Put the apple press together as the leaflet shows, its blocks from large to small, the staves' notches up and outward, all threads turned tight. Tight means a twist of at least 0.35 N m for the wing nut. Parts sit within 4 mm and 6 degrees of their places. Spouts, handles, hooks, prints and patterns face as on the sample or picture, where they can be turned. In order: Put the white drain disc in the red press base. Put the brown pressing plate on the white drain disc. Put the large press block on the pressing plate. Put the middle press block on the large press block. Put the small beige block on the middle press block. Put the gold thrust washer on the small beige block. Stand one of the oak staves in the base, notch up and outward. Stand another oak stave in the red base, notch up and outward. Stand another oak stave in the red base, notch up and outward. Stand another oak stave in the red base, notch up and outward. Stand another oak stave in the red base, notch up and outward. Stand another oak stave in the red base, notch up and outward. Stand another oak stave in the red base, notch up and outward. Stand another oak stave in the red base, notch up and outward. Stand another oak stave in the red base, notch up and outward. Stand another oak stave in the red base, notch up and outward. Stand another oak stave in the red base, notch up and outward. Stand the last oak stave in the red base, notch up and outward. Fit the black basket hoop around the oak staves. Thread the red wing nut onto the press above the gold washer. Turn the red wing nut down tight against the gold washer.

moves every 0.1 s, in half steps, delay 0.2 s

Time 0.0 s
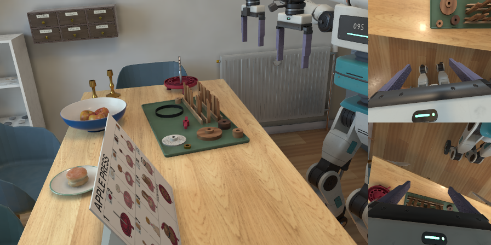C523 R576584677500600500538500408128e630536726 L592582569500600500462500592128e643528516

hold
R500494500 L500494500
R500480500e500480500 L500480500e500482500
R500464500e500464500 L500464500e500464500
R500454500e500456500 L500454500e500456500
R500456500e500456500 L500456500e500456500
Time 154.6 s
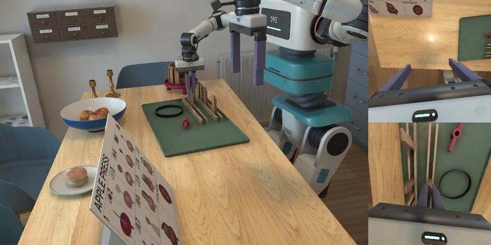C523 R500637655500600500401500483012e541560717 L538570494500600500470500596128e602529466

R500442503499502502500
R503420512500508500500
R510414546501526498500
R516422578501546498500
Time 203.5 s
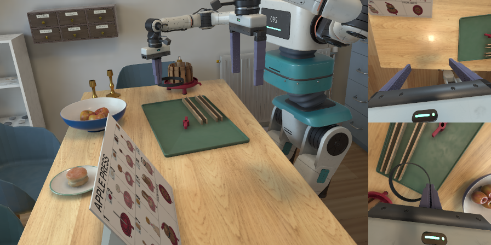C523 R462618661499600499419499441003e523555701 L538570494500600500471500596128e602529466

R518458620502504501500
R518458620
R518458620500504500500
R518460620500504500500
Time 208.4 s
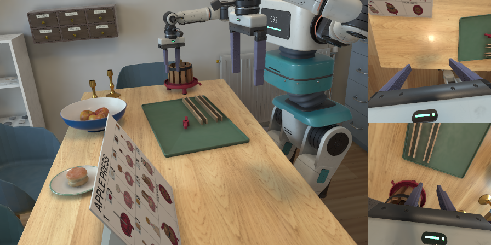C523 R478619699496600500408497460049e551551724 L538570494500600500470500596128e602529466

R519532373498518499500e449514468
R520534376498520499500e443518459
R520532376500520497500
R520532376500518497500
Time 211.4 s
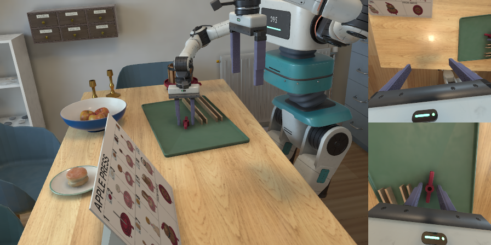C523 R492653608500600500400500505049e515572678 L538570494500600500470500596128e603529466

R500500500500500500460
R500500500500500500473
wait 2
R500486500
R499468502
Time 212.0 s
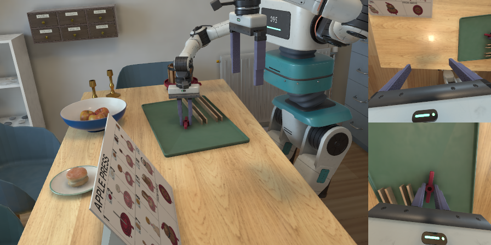C523 R492653608500600500400500505027e515572678 L538570494500600500470500596128e603529466

R499438504
R499414514
R499410547
R496422580
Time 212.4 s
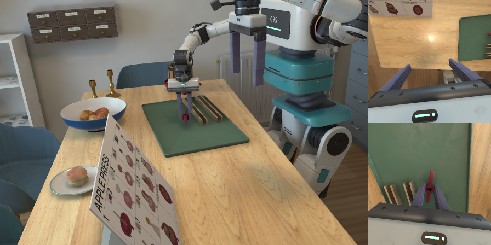C523 R492644609500600500400500505027e515569680 L538570494500600500470500596128e603529466

R495440605
R494454616
R495462620
R495468620
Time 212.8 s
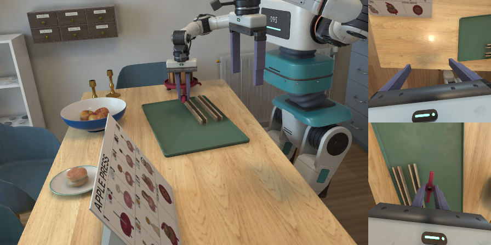C523 R491628628500600499400500505027e519560694 L538570494500600500471500596128e603529466

R494470622
R494472622
R495470620
R495470620
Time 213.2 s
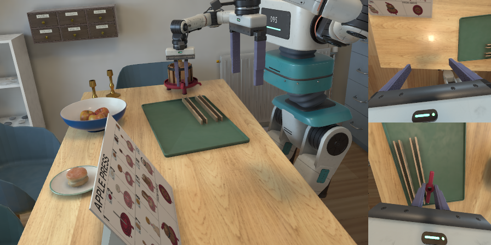C523 R490621654500600499400500505027e534555712 L538570494500600500470500596128e603529466

R494470622
R494472622
R494472622
R494470622
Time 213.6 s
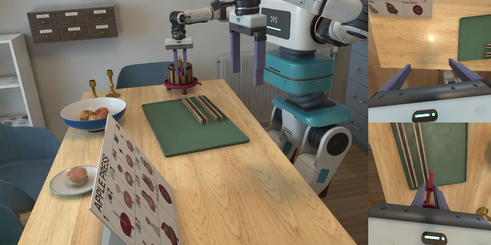C523 R489615681500600499400500505027e549550723 L538570494500600500470500596128e603529466

R495470620
R494470622
R493472621
R494474619
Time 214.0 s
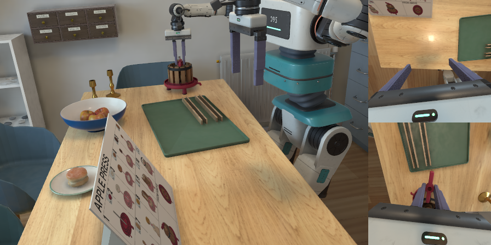C523 R488609707500600499400500505027e559548728 L538570494500600500470500596128e603529466

R496480610
R497486596
R496496568
R496504538
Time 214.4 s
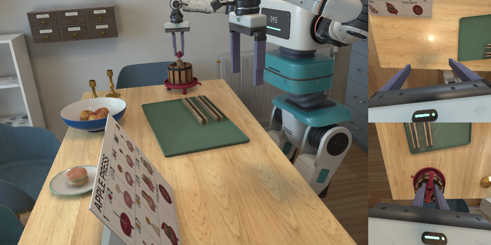C523 R487604732500600499400500505027e562547729 L538570494500600500471500596128e603529466

R498504516
hold
hold
hold
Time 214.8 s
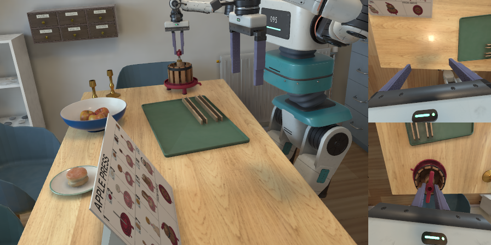C523 R487604740500600500400500505027e560547728 L538570494500600500470500596128e603529466

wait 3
R500502497
R500508497
R501510498
R501510498
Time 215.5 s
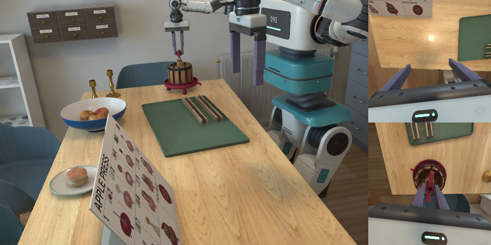C523 R487605739500600500400500505027e560547728 L538570494500600500471500596128e603529466

R501508498
R500506500
R501504498
hold
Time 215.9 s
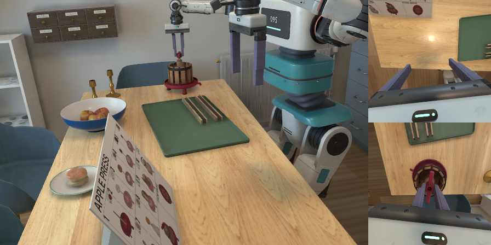C523 R487607740500600500400500505028e561547728 L538570494500600500471500596128e602529466

hold
R501504498500544500500
R501504498500588500500
R501504498500606500500
R501504498500608500500
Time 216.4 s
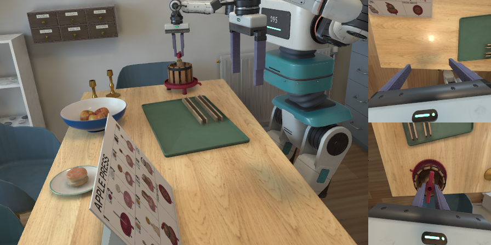C523 R487607740500600500402500518027e561547728 L538570494500600500471500596128e602529466

R500504500500608500500
R500504500500608500500
R500504500499608502500
R500504500500608500500
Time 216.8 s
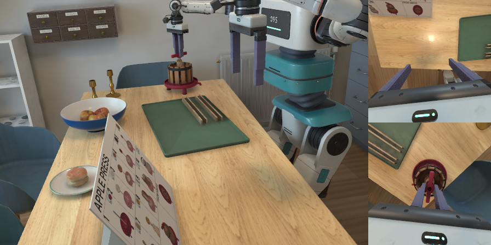C523 R487607740500600500443500582027e561547728 L538570494500600500470500596128e603529466

R500504500500608500500
R500504500500608500500
R500504500500608500500
R500504500500608500500
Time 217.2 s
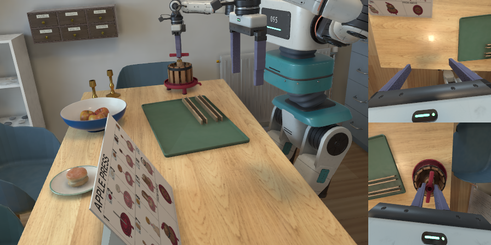C523 R487607740500600500520500598027e561547728 L538570494500600500470500596128e603529466

R500504500500608500500
R500504500500610500500
R500504500500610500500
R500504500500608500500
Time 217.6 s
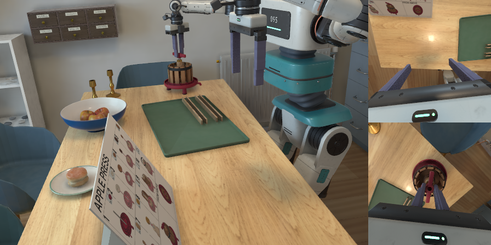C523 R487607740500600500584500554027e561547728 L538570494500600500470500596128e603529466

R500504500500608500500
R500504500500608500500
R500504500500608500500
R500504500500600500500
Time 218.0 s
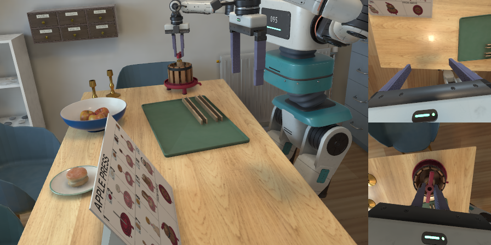C523 R487607739500600500597500476027e561547728 L538570494500600500471500596128e603529466

R500502500500564500500
R500502500500524500500
hold
hold
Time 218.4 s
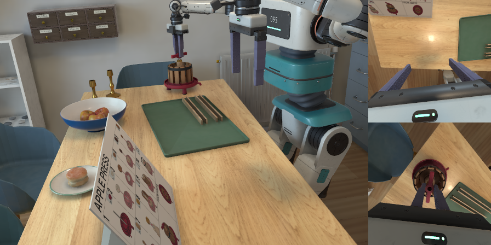C523 R487607740500600500562500421027e561546728 L538570494500600500471500596128e603529466

R500504500500500500513
hold
hold
R500502500
hold
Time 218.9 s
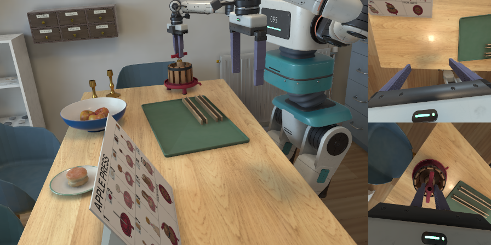C523 R487608739500600500561500420040e561546728 L538570494500600500470500596128e603529466

hold
hold
R500486500
R500472500
